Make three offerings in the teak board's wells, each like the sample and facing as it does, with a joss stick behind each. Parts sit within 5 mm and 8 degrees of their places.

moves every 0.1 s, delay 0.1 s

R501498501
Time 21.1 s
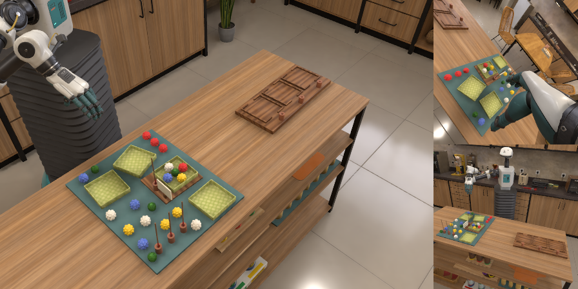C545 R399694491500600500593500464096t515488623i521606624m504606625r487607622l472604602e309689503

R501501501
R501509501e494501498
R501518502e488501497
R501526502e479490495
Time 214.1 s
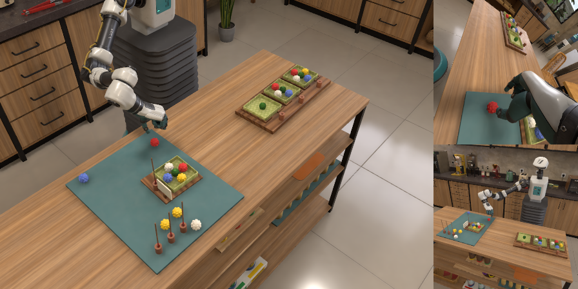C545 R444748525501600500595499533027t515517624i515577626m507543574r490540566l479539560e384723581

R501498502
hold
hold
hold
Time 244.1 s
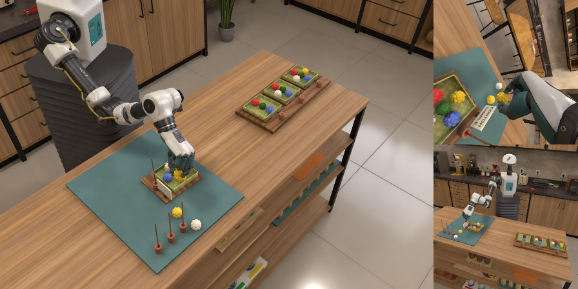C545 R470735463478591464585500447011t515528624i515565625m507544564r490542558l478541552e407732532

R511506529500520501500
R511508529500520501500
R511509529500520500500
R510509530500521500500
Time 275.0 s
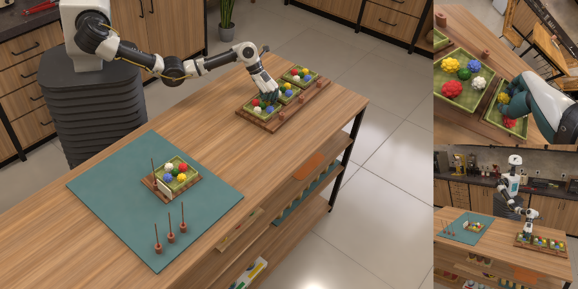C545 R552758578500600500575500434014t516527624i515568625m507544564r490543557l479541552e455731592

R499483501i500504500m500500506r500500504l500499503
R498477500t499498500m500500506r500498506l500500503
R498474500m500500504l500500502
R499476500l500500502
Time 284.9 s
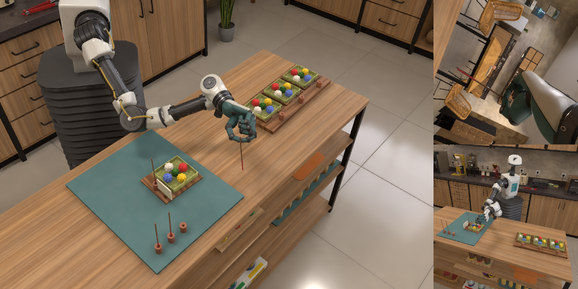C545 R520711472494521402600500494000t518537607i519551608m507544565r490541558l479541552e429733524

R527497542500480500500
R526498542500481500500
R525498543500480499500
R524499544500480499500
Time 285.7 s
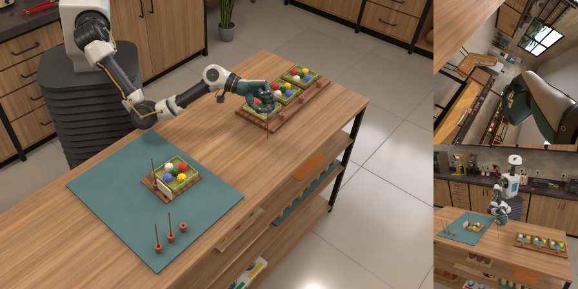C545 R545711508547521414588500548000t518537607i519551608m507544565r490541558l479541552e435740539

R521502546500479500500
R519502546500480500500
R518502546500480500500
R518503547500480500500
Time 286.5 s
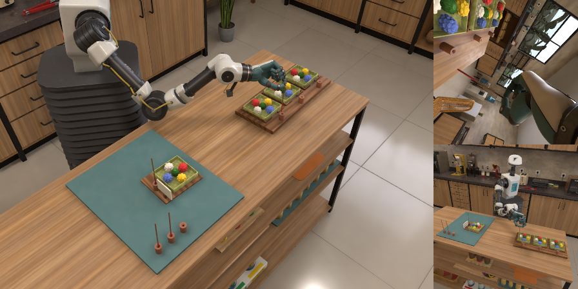C545 R563715547585521452549500587000t518537607i519551608m507544565r490541558l479541552e443742554

R505509520501491500500
R502508511500495500500
R500505505
hold
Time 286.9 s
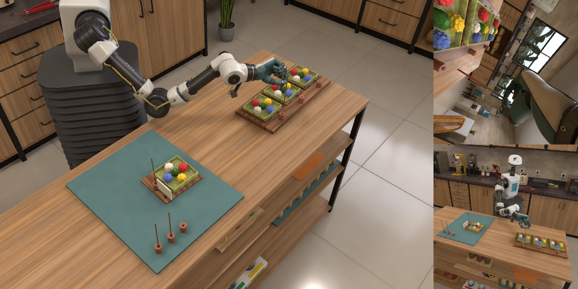C545 R566718557591521464537500593000t518537606i519551608m507544565r490541558l479541552e444742557

hold
R499498501
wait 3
R499498500
hold
hold
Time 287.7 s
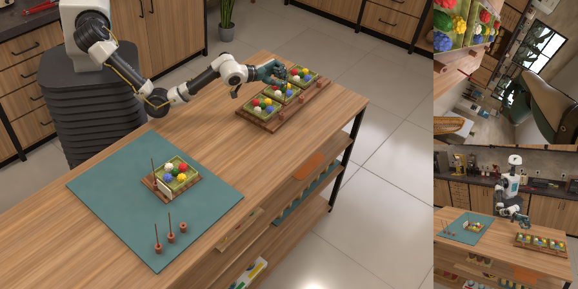C545 R567719557591521465536500593000t518537606i519551608m507544565r490541558l479541552e444742557

hold
R496500497497500500500
R493501495494500500500
R494504496
R497505499498500500500
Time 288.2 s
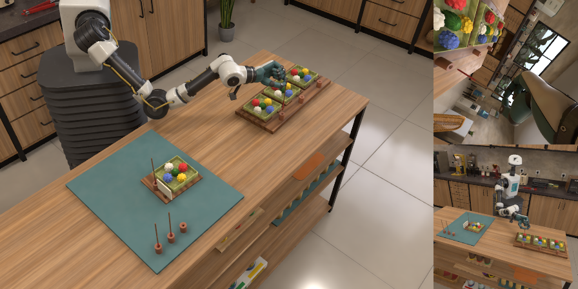C545 R565720555591520464536505593000t518537606i519551608m507544565r490541558l479541552e443742555

R499506500
R499508501
R499510501
R498511501
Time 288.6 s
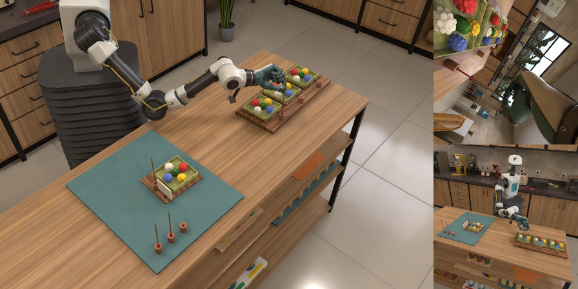C545 R565724555591519463536505593000t518537606i519551608m507544565r490541558l479541552e442743555

R498510501
R498510501
R499508501
R499505501
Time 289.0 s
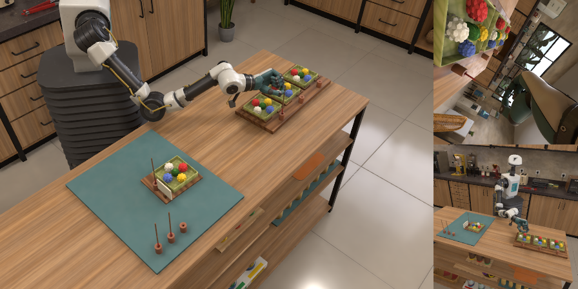C545 R565729555591519463536505593000t518537606i519551608m507544565r490541558l479541552e440745555

R499501501
Ri501497499m500501499r500501500
hold
hold
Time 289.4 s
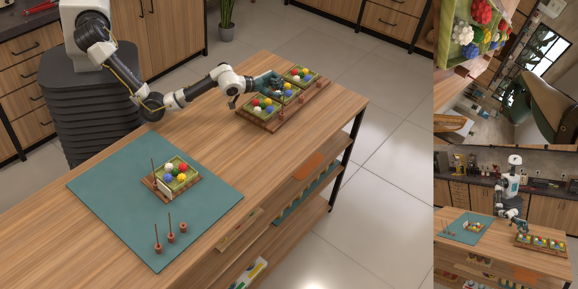C545 R565730555591519463536505593000t518537606i520551608m507545564r490542558l479541552e439745555

Rt500502499i500498499
R499499501t499500500i500500499m500499501r500499500
Rt500498500i500502500
R499498501t500495500i499504500
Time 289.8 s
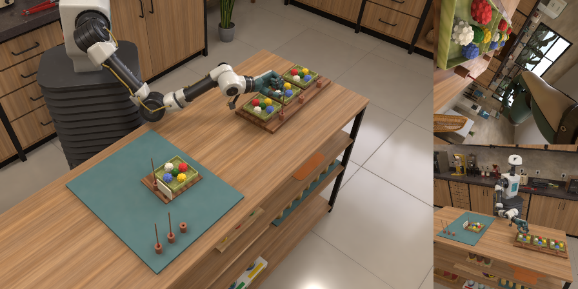C545 R565731555591519463536505593000t517537606i520552608m507544565r490541558l479541552e439745555

R499494500t500490500i498513500m500500502r500500502l500500502
R498489500i498513500m500500505l501498503
R498481501m500500506r500501504
R499473501t500499500m500500506r500500504l501498503
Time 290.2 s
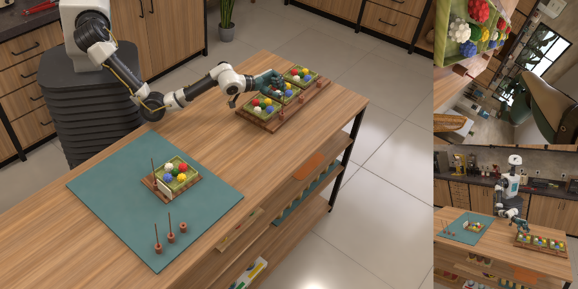C545 R565728555591520463536505593011t517528606i518564608m507544568r490541560l479539555e440745555

R503467497500498500500l500500502
R506466491500496500500m500500503r500500502l500500502
R509475485501493500500r500500502l500500502
R510485482501491500500
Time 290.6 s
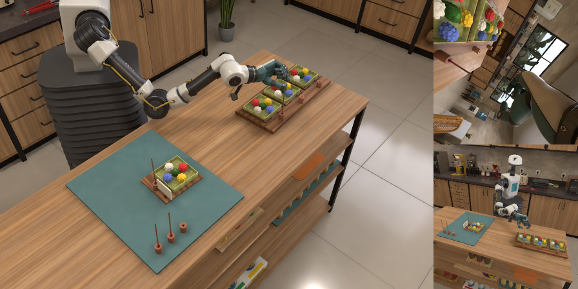C545 R567716553592519467533505594012t517528606i518566608m507544574r490541564l479539557e444740553

R509490479501490500500
R507492479501489500500r500499501l500501501
R504493479501489500500
R501493478501489500500
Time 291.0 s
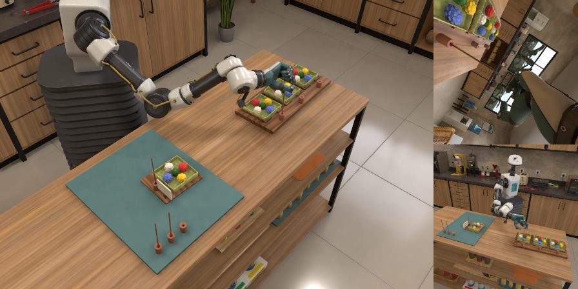C545 R571713544596520481519504598012t517528606i518566608m507544574r490541565l479539559e448730543

R497494476501488500500
R493495475501487500500
R487496473502486501500
R482496473502485501500
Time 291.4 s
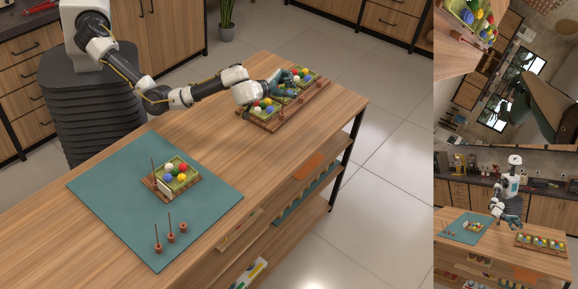C545 R570712534598520498502502600012t517528606i518566608m507544574r490540566l479539559e449720534

R481496477501487500500
R483497484501490500500
R489498493
hold
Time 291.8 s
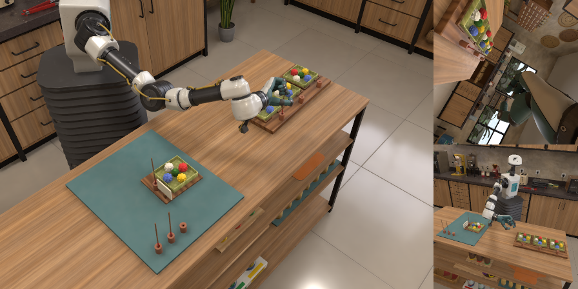C545 R564711526597521515485500599012t517528606i518566608m507544574r490540566l479539559e450710528

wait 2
R498498501
hold
R497498501
hold
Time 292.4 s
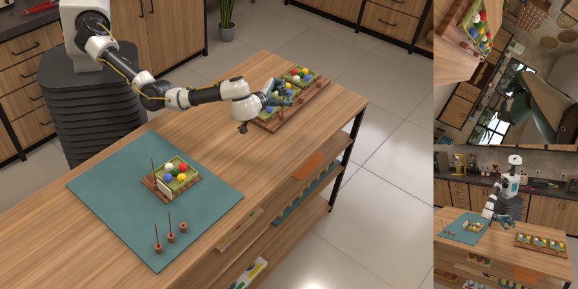C545 R563711526597521515485500599012t517528606i518566608m507544574r490540566l479539559e450709527

hold
hold
B499499497
B495494487
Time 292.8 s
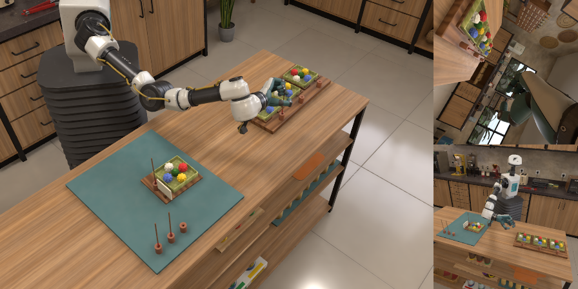C545 R563711526597521515485500599012t517528606i518566608m507544574r490540566l479539559e450710527

B490487472
B484480457
B480475445
B476472436
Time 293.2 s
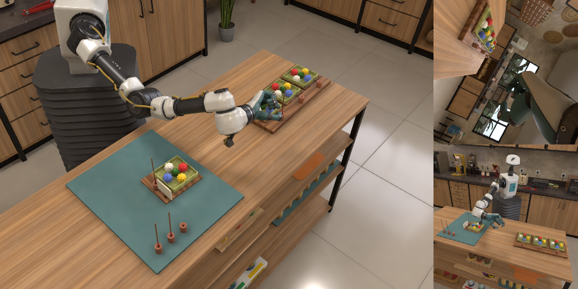C545 R550711502598521506494500600012t517528606i518566608m507544574r490540566l479539559e439709516

B473469429
B471467424
B471467424
B473469428
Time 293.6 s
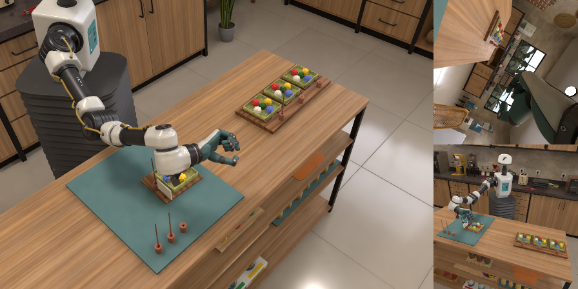C545 R512711453597521485515500599012t517528606i518566608m507544574r490540566l479539559e408710491

B475471434
B479475443
B483480454
B488486469
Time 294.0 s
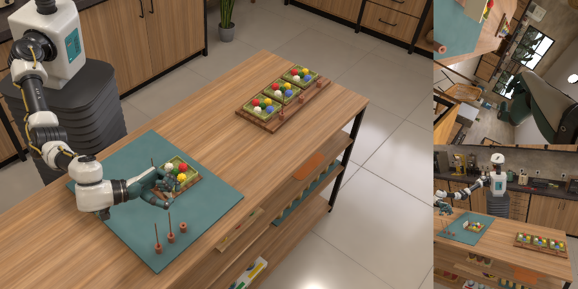C545 R470711417592521468533500595012t517528606i518566608m507544574r490540566l479539559e374710473

B494493484
hold
hold
hold
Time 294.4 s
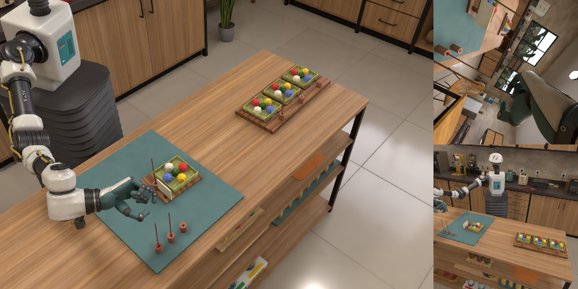C545 R460711411591521464537500593012t517528606i518566608m507544574r490540566l479539559e362710469

hold
hold
hold
hold
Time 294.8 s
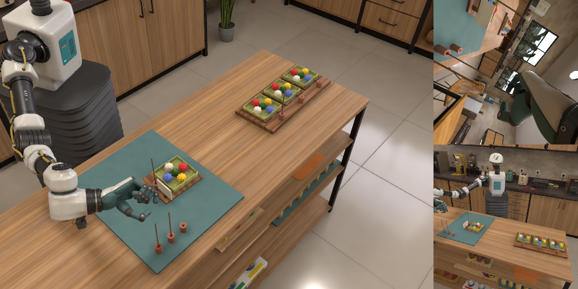C545 R460711411591521464537500593012t517528606i518566608m507544574r490540566l479539559e363710469

hold
R499507502
R498517501
R498524502
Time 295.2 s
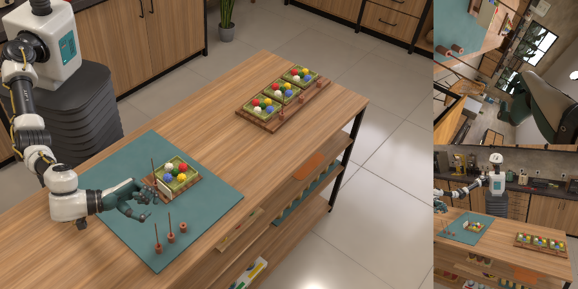C545 R460714411591521464537500593012t517528606i518566608m507544574r490540566l479539559e362710469

R499523502
R499520502
R499515503
R499509503500499500500
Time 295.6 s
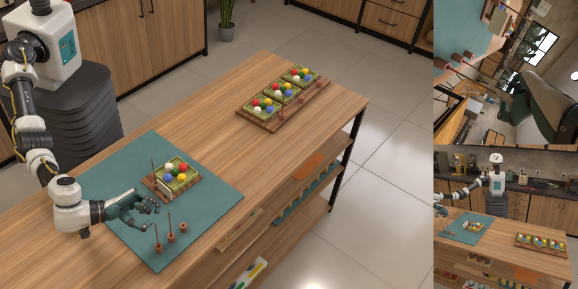C545 R460723410591521464537500593012t517528606i518566608m507544574r490540566l479539559e362712470

R499505503
hold
hold
hold
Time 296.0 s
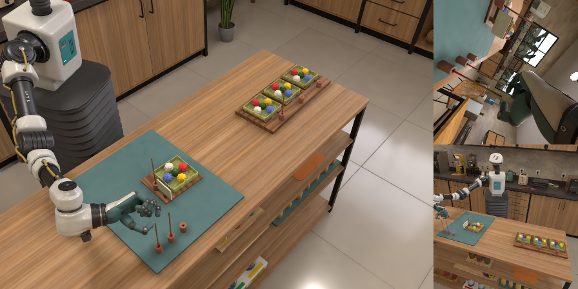C545 R460726411591521465536500593012t517528606i518566608m507544574r490540566l479539559e363712470

R498508501t500505500i500494499
R497517501499501500500
R498517502i501495500
R498510502t500502500i501495500
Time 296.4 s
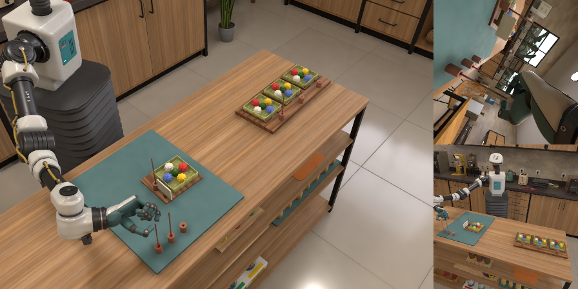C545 R460731410591521464537500593006t517532606i518561607m507544574r490540566l479539559e364713471

R499503503i501495500
Rt500502500i500495500
Rt500503500i500495500
Rt500504500i500495500
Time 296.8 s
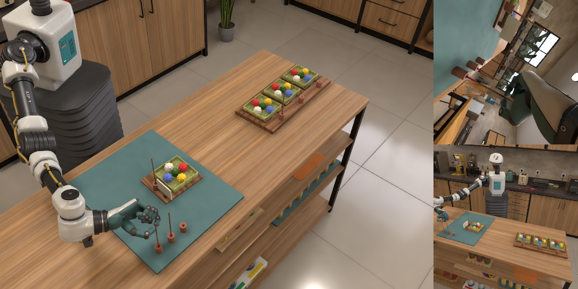C545 R460733410591521464537501593001t517534606i519555608m507544574r490540566l479539559e364713471

hold
Rt500503500
Rt500503500i500499500
Rt500501500
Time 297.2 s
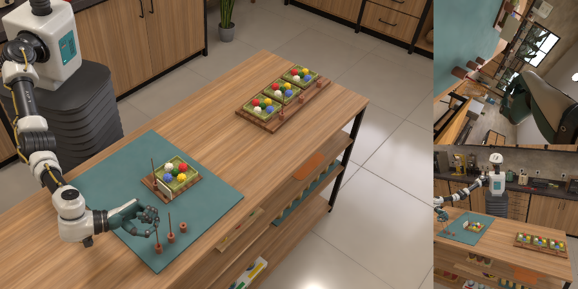C545 R460734410591521464537501593000t517537607i519552608m507544574r490540566l479539559e364713471

Rt500501498i500497498m499500499
Rt500503497i501495497m500500497r500500497l500500497
Rl501500497
Rm500500497r500500497
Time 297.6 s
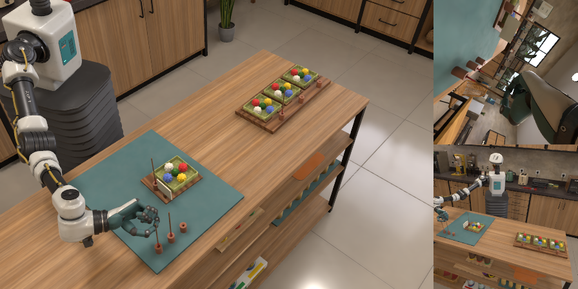C545 R460733410591521464537501593000t517537606i519551608m506544572r490540564l478539558e364713471

Rm500500497r500500497l501501498
Rm500500497l500500498
Rm500500497r500500497l500500498
Rm500500497r500501497l500500498
